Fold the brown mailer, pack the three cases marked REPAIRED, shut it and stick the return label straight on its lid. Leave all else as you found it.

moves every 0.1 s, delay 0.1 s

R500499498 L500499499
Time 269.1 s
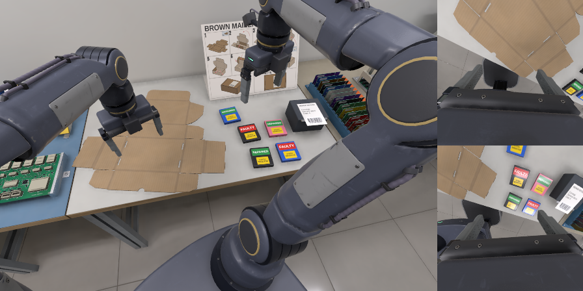C554 R531593363500600500581500559110e556533289 L449615336500600500581500559110e439539259 E464554

R500497499 L500497499
R500491499e500492501 L500491498e500492500
R499483498e500483500 L500483498e500483500
R500476498e500478500 L500477499e500479500
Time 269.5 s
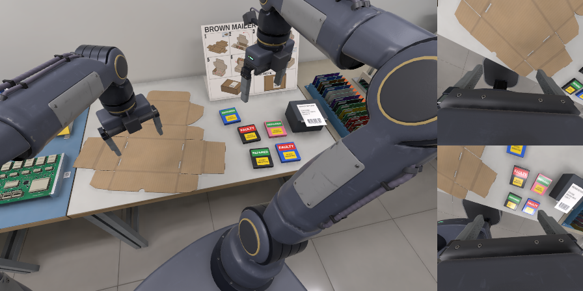C554 R531592363500600500581500559110e556534289 L449614335500600500581500559110e439541259 E464554

R500473498e500479500 L500473499e500479500
R500476499e500479501 L500475499e500479500
R499478499e500479501 L499478498e500479500
R499479499e500479500 L499480498e500479500
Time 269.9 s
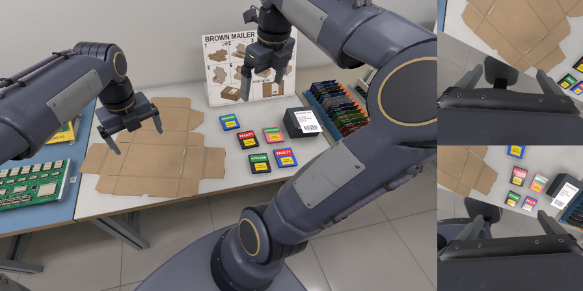C554 R531591363500600500581500559110e556534289 L449613336500600500581500559110e439541259 E464554

R500479498e500479500 L500479498e500480500
R500479498e500479500 L500479499e500480500
R500481498e500479500 L500481499e500480501
R500487499e500481500 L500488499e500482502
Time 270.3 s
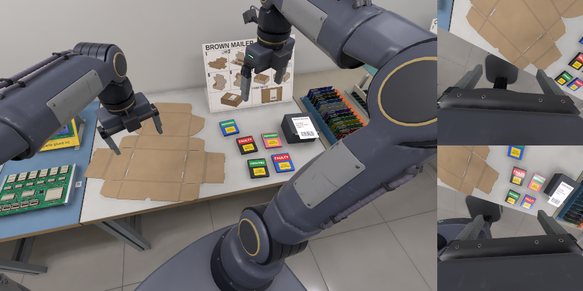C554 R531591363500600500581500559110e556534289 L449613336500600500581500559110e439540259 E464554

L500495498
hold
hold
hold
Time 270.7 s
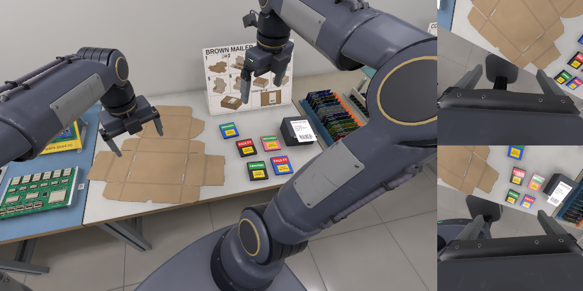C554 R531593363500600500581500559110e556533289 L449615335500600500581500559110e439540259 E464554

hold
B500501499
B503504492
B506510480
B511517467
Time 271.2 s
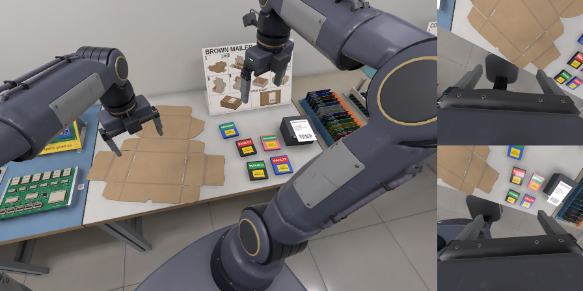C554 R531593363500600500581500559110e555533289 L448615336500600500581500559110e439539259 E464554

B514523456
B518528446
B521532436
B523534432
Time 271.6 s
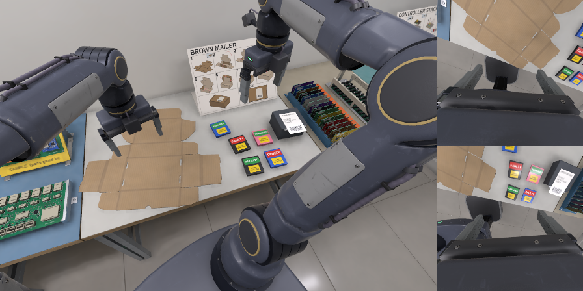C554 R530593363500600500581500559110e555533289 L448615335500600500581500559110e439539259 E464554

B525537426
B526538424
B526538423
B525537426
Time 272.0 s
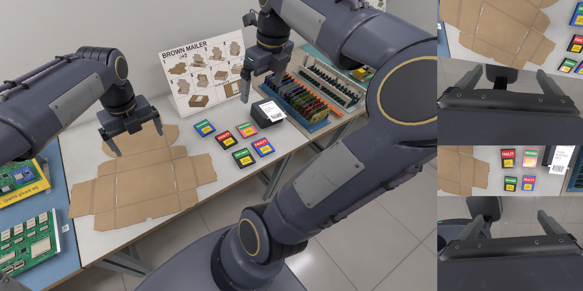C554 R531593363500600500581500559110e556533289 L448615336500600500581500559110e439540260 E464554

B522534432
L501499499 B521532436
B518527446
B514522457
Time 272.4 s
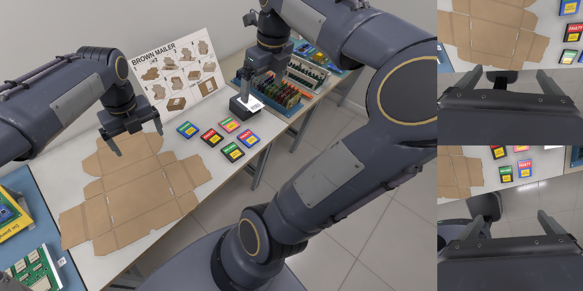C554 R531593363500600500581500559110e556533289 L449615336500600500581500559110e439540260 E464554

B510517466
B506511478
hold
hold
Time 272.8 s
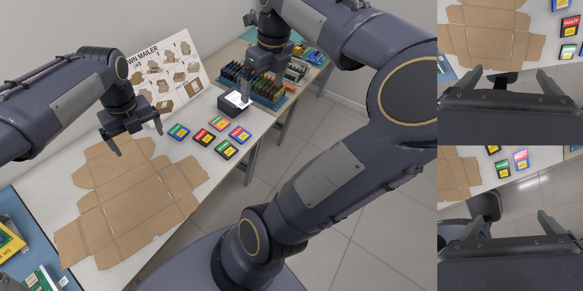C554 R531593363500600500581500559110e556533289 L449615336500600500581500559110e440540259 E464554

hold
B500500499 E509499
E532498
E563496
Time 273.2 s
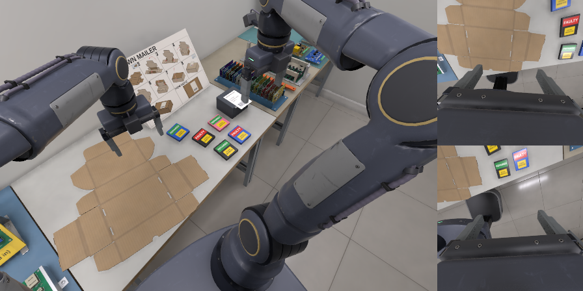C554 R532593363500600500581500559110e556533288 L449615336500600500581500559110e439540260 E465553

E585495
E588495
E569496
hold
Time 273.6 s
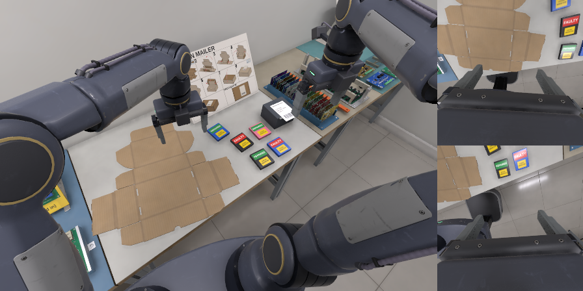C552 R570593348500600500595500532110e571533270 L483615347500600500595500532110e451540277 E482552

hold
hold
hold
hold
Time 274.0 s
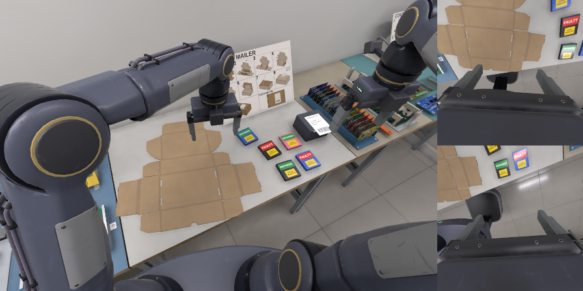C552 R586594338500600500598500518110e576534260 L500615348500600500598500518110e458540284 E490552

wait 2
R490514501500500500467 L484510497500500500470
R480529505 L468521496500500499500
R473538507500500501500 L457528496
R471542508 L454531496
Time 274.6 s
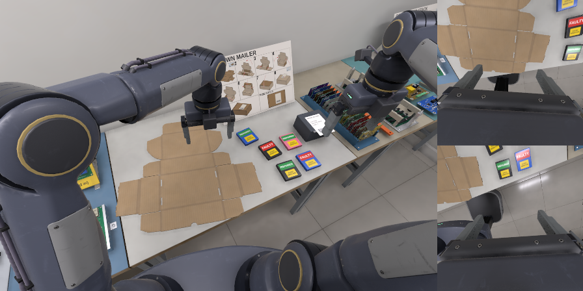C552 R582600339500600499598500518110e576534261 L493620348500600500598500518110e454539283 E490552

R468548508500500501500 L449535494501500499500
R466550509 L446537494
R464553509501500502500 L443539494500500499500
R464553510 L443540495500500499500
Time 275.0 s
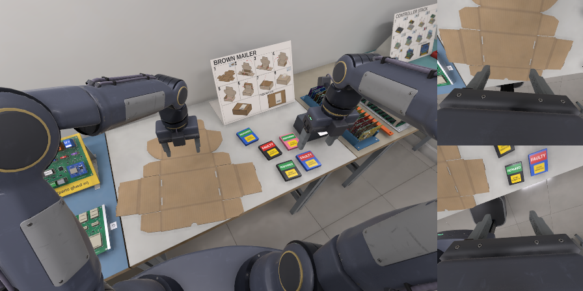C552 R568621343499600499598502518077e577534270 L472635346502600501598498518080e444539282 E490552

R464554510500500501500 L442540494
R463555510500499501500 L442540494501500499500
R464554510500499502500 L443539494
R467551510 L445537495500499499500
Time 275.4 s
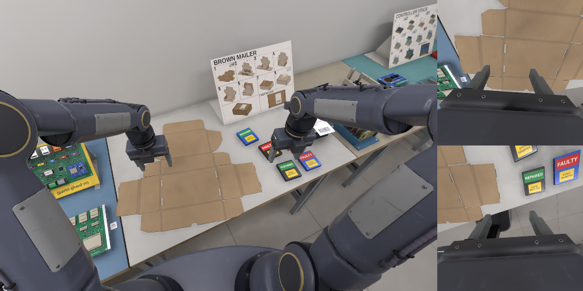C552 R553645347497600499598503519077e575538289 L447653344504600501598496518080e433542285 E490552

R468549509 L448536495500499499500
R470545509501500501500 L452533495
R474539507 L458529495
R479533505 L465524496501500499500
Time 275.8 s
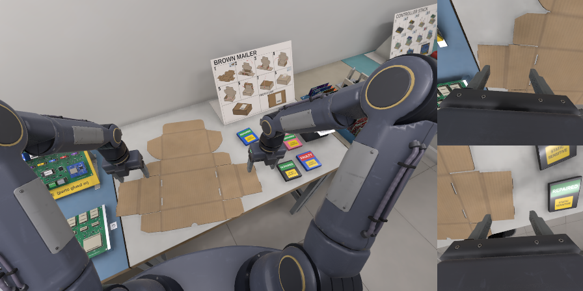C552 R539667351495600498598505519077e568548310 L424669341505600501598495519080e422550291 E490552

R488519503500500501500 L479514497
R496505501 L493504498500500500500
hold
R501499499
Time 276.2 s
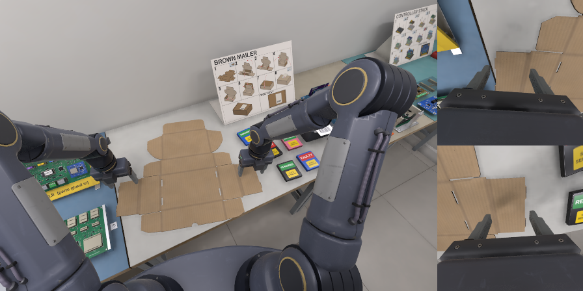C552 R533676353494600498598506519077e564553318 L415676340507600501598493519080e416554293 E490552

hold
L500499500
hold
R500498499
hold
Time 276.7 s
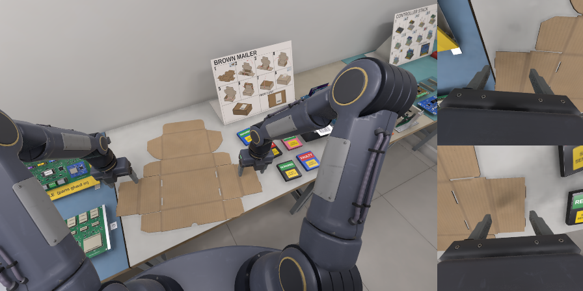C552 R533676353494600498598506519077e564553318 L415676341506600501598494519080e416554293 E490552

R500499499
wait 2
R500511499
R500522499
R500520499
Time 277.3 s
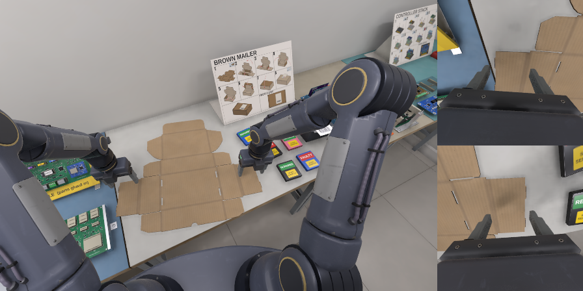C552 R533678353494600498598506519077e563554319 L415676341506600501598494519080e416554293 E490552

R500513499501501500500
R500507499
R499505499
R498503499
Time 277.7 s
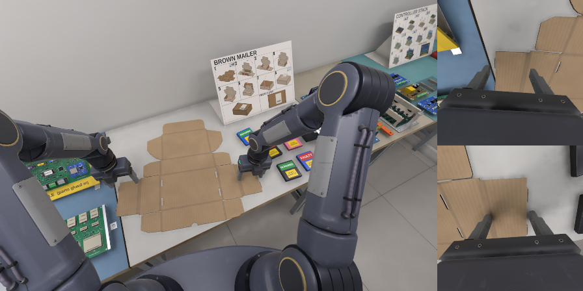C552 R533685353494600499598506518077e561558323 L415676341506600501598494519080e416554293 E490552

R496502499
R495502499
R494502499
R495504499500499499500
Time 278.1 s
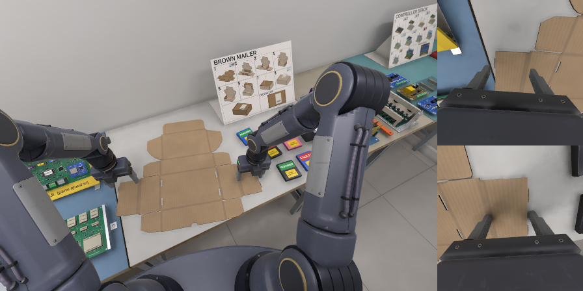C552 R532685353496600499598504518079e559558324 L415676341506600501598494519080e416554293 E490552

R496507499501499498497
R497509499501500498497
R499512498
R499512498500500499497
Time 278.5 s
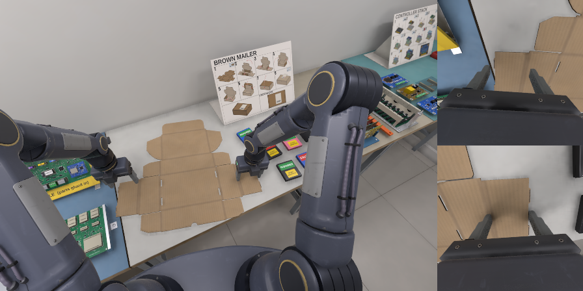C552 R532685354498600500598502519075e556558324 L415676341506600501598494519080e416555294 E490552

R499512498500500498497
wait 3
R499511499500500497500
hold
hold
R499510498501500494500
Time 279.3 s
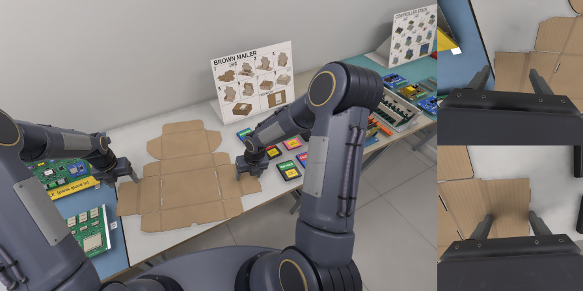C552 R531685354497600500598503519074e557558325 L414676341506600501598494519080e416555294 E490552

R499509498501500490500
R499507498502500485500
R498505498503500480500
R497503498504500476500e431505496
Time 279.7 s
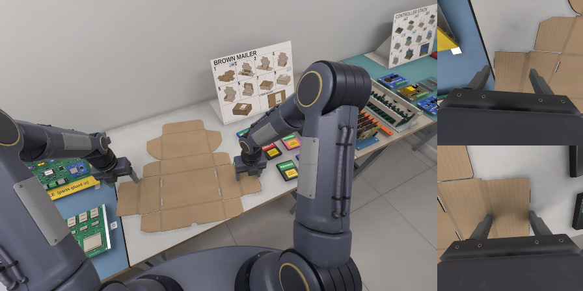C552 R531684354507600501598493519074e548556324 L414676341506600501598494519080e416555294 E490552

R496502497505500473500
R495501497505500472497
R494501497505500472500
R493502497505500472500
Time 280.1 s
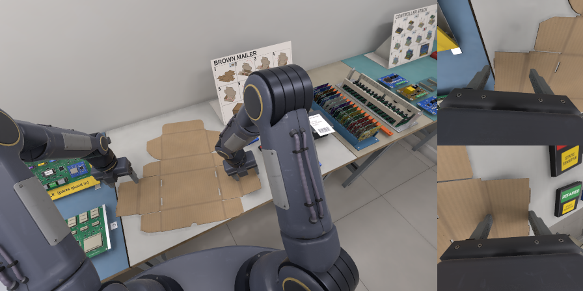C552 R530681353540591508590459517074e523557319 L415676341506600501598494519080e416555294 E490552

R492503497505500473497
R491504497505500473497
R491505497504500475518
R494506497502500486500
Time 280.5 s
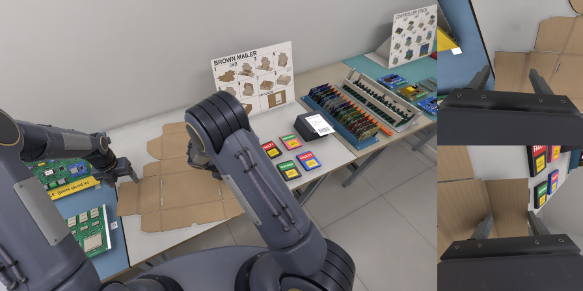C552 R528677353574566514565425512071e499568313 L415676341506600501598494519080e416555294 E490552

R497506498501499496500
R500504498
R499504498499500504500
R502500499498500508500
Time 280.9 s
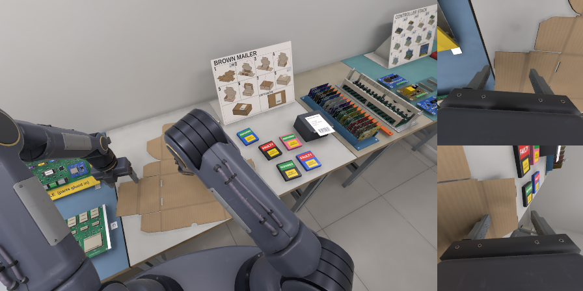C552 R527675353583553516553415509084e492574310 L415676341506600501598494519080e416555294 E490552

R504496499498499512500
R503496499498499509500
hold
hold
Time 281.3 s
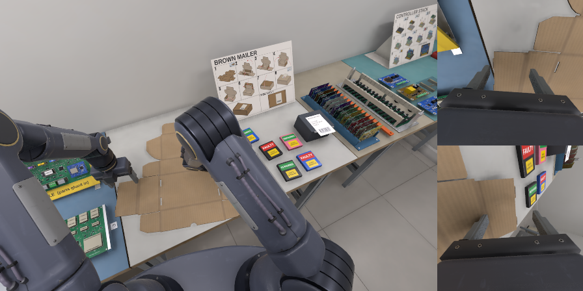C552 R528673352576563515562422512090e498567310 L415676341506600501598494519080e416554293 E490552

hold
hold
R502500499
hold
R502500499
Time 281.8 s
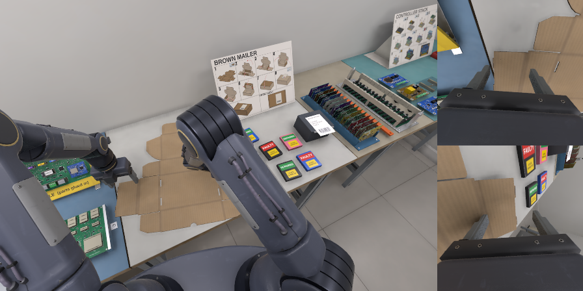C552 R528673352576563515562423512090e499566310 L415676341506600501598494519080e416554293 E490552

hold
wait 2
R504497500499500509500 L499511499
R507494501497500519500 L497521498
R507491500495498524500 L498519498
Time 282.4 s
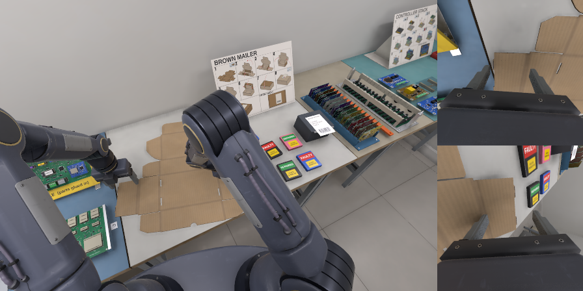C552 R530672352570570514569429513090e502564310 L414679341506600501598494519080e416555294 E490552

R504491496493494524500 L500512499
R499492491492487520500 L502508499
R495494487492481515497 L502505500
R492496485494480509500 L503503500
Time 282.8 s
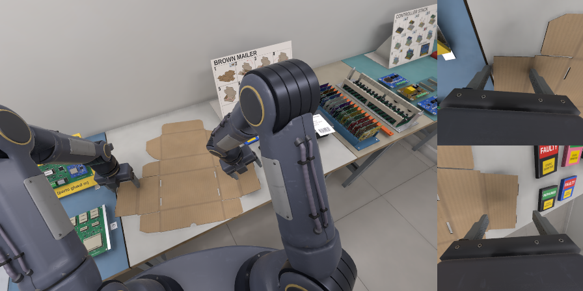C552 R530669350542590512584456531090e524549310 L414685340506600501598494519080e415560297 E490552

R491498485495480505500 L504501500
R490499485495479503500 L505501500
R490499485495479503497 L505502500500500500500
R490499484495478504500 L504504500500500502500
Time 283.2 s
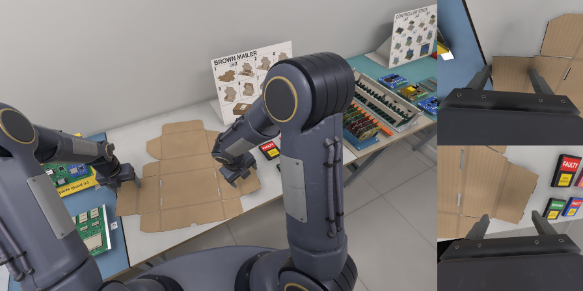C552 R526668344531594516573466559084e532544307 L414685341505600501598495519081e416560298 E490552

R490499484495478504497 L504506500500500503497
R490499484495479503500 L503508500500500502497
R489499483495479503500 L502510499
R489499483494478504500 L502511498499501501497
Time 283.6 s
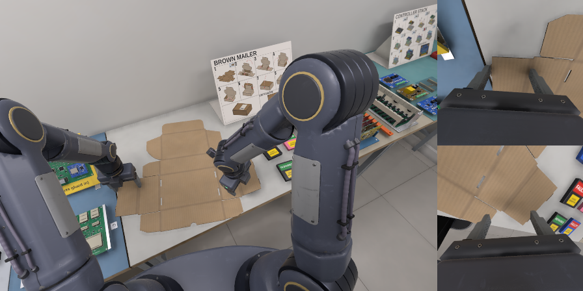C552 R521668337520596517551475582081e537542305 L414685342502600501598498519078e418560300 E490552

R490499484494478504500
R490498484495479503500
R490498484496480503497
R490498485496481503497 L502510498499500503500
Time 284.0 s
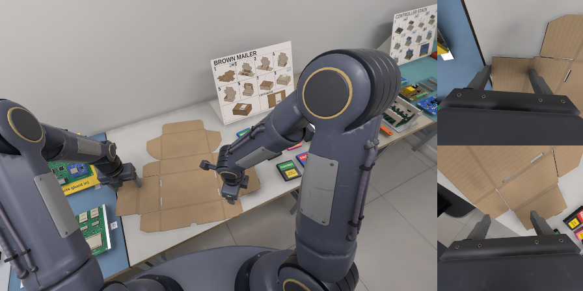C552 R516667330510598514522484596081e543541305 L414685342502600501598497519078e418560300 E490552

R491499485495482503497
R492499486495483503500
R492499487496484503500
R493499488497486503500 L503509498498500505500
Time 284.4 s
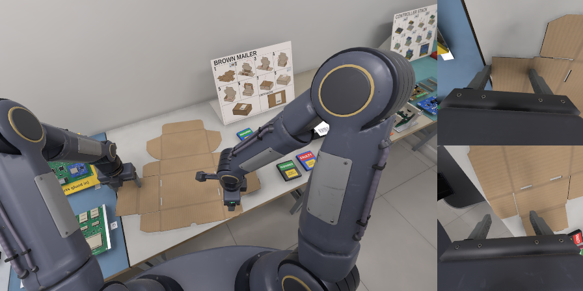C552 R512667324503600509496491599078e548541305 L414685342502600501598498519078e418560300 E490552

R494499490497487502500 L503508498498500509500
R497499494498492501500 L503506498497500515500
L504504498496500519500
L505502498495500523497
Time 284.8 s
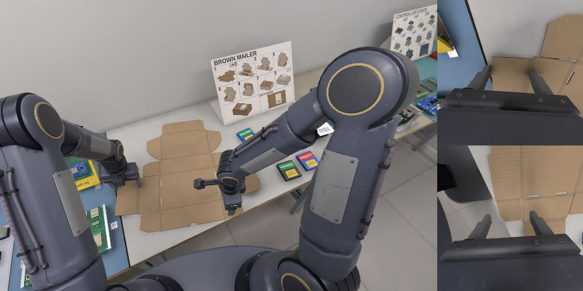C552 R510666321499600506481494598078e550541306 L415684342489599499598511519078e426558303 E490552

L506500498494500527500
L507500498494500528500
L508500499494501528497
L508501499494501528500
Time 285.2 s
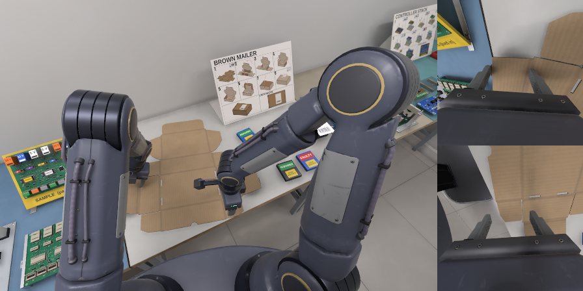C552 R510666320499600506481494598078e550541306 L416680342455589492587546518077e455560308 E490552

L509502499494501528497
L510503499494501528497
L510504499495501525517
L507505499497501515500
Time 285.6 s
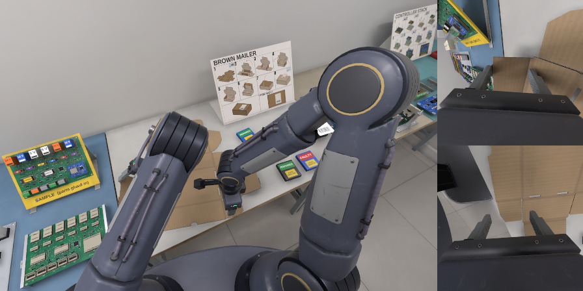C552 R510667321499600506481494598078e550541306 L419676343423562485561579513073e484575310 E490552

L503506498
L500503497499500499500
L501501497500500497500
L499499497501500492500
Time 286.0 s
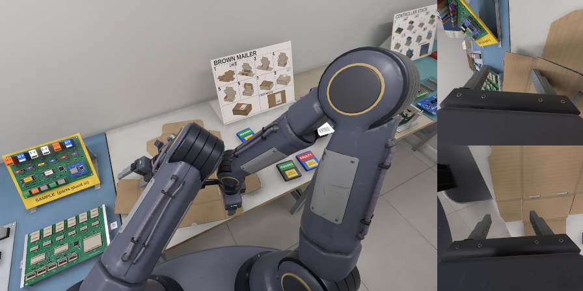C552 R510666320499600506481494598078e550541306 L419674343417554484553584511088e491581309 E490552

L496495497501501489500
L496495497501500492500
hold
L500500499500500499500
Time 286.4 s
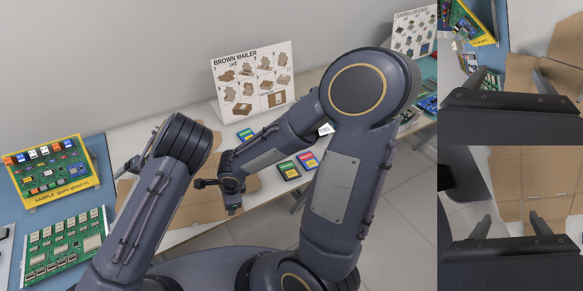C552 R510666320499600506481494598078e550541305 L418672341423563485561578512092e486574308 E490552

L500500499
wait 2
R499500499 L499499499
R498500498
hold
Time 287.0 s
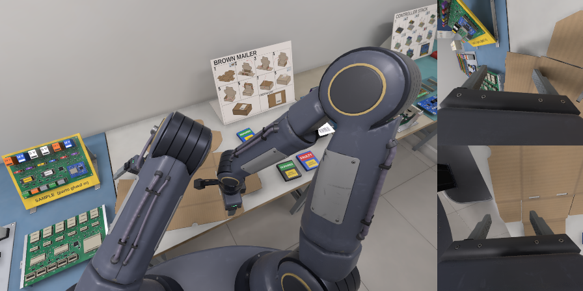C552 R510666320499600506481494598078e550541305 L418672341424563485562578512092e486573307 E490552

L499500498
hold
hold
L497496499502500490500
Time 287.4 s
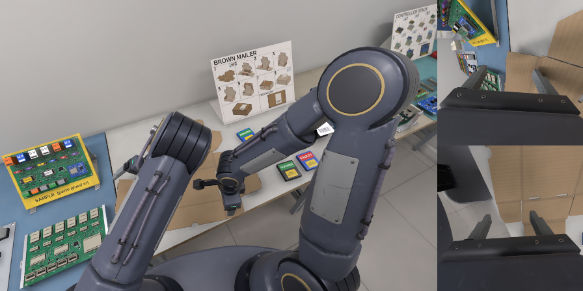C552 R510666320499600506481494598078e550541305 L418672341424563485562578512092e486573307 E490552

L494493498504500479500
L497492496505499472500
L507493498506499469518
L530498502506500469500
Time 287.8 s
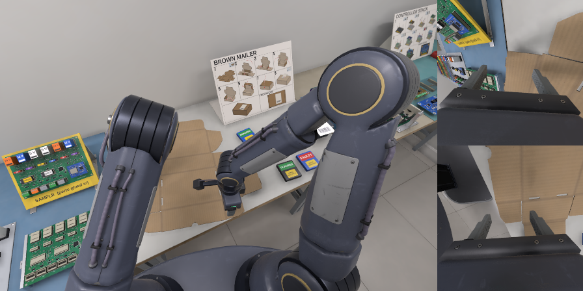C552 R510666320499600506481494598078e550541305 L417670340443581489580558516092e469559304 E490552

R498501499 L553504505506500469500
R485509497 L564509506506500471500
R471518495 L560514506505500476500
R464522493 L539526504502500484500
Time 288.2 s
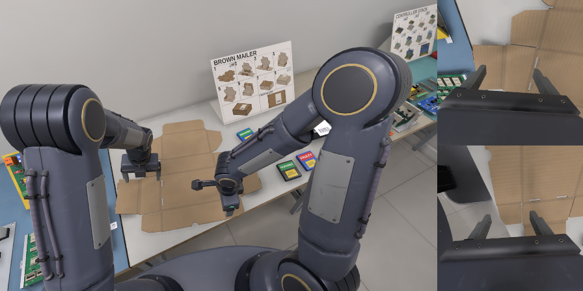C552 R507668319499600506481494598078e546542307 L436671343485599498597515519103e447550298 E490552

R465520493 L518535500501500492500
R478513495 L507529498
L503516498
L501508499
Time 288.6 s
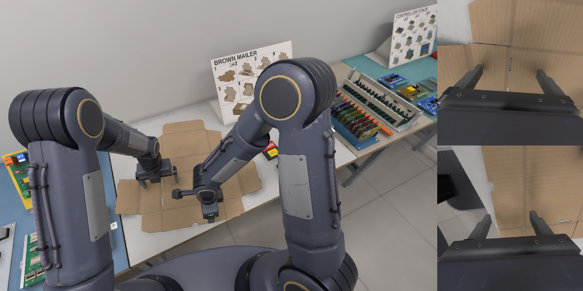C552 R494676317500600506481494598078e530548311 L447683344500600500598500519110e444556304 E490552

R501499499 L501508499
L500509499
L500512499
L500513499
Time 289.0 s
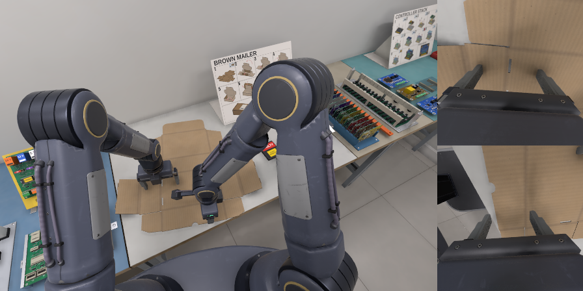C552 R494676317499600506481494598078e529548311 L447685344500600501598500519110e444558306 E490552

hold
hold
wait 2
R500499501
hold
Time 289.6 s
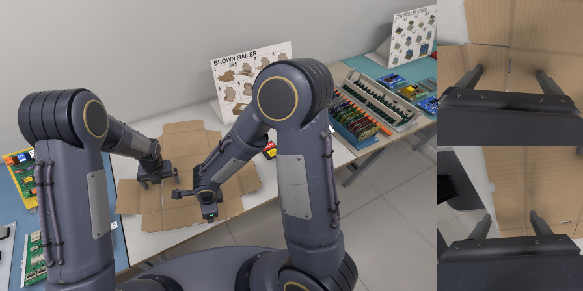C552 R494676318499600506481494598078e529548312 L447685345500600500598500520110e443558307 E490552

R500499501
hold
hold
R500510500
R500520500
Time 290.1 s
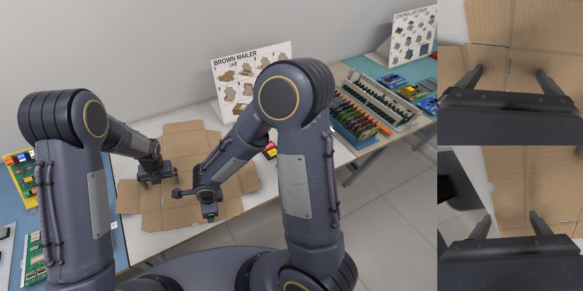C552 R494676318499600506481494598078e530548312 L447685345500600500598500520110e443558307 E490552

R500519500
R500513500
R500507501
R500504502
